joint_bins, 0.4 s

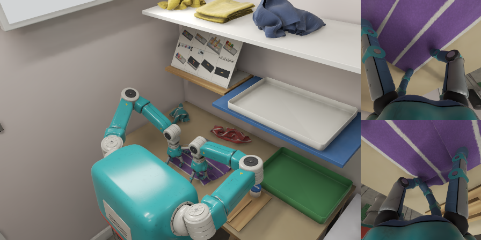R joints 95 20 -80 99 -91 83 8, 365 32 26, 0 0 -100, 0 -100 0, 0, tips 0 -6 121, 83 0 119, 0 4 120, -85 0 117. L joints 99 64 -101 130 -91 65 -6, 360 210 13, 0 0 -100, 1 -100 0, 52, tips 0 33 123, 96 0 109, 0 -33 123, -95 0 110. Torso joints 304. Base. Camera -340 -722 1153, 51 62 -59, 73 -68 -8

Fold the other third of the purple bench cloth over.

128 128 128 128 128 128 128 0 128 128 128 128 128 128 128 128 128 128 128 128 126 127 127 127 126 127 128 75 128 125 128 128 128 128 128 131 128 128 128 128 128 128 128 128
